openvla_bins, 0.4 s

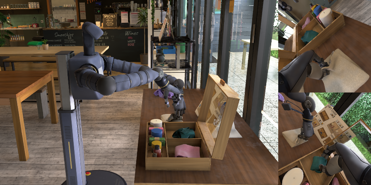R 185 68 1585, 2 95 30, 89 -15 43, 26, tips 15 26 124, 24 67 126, 6 67 125, -10 40 66, -22 39 60. L 248 166 1832, 2 89 45, 5 -45 89, 3, tips 15 -33 126, 23 -51 126, 6 -52 126, -10 -43 56, -22 -41 51. Base. Camera 743, -2 -95 -30

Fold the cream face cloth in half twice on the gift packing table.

128 128 128 128 128 128 69 128 128 128 128 128 128 128 128 128 128 128 128 128 128 128 129 129 127 126 128 128 61 126 162 136 131 99 133 129 102 132 128 129 132 128 130 133 128 128 128
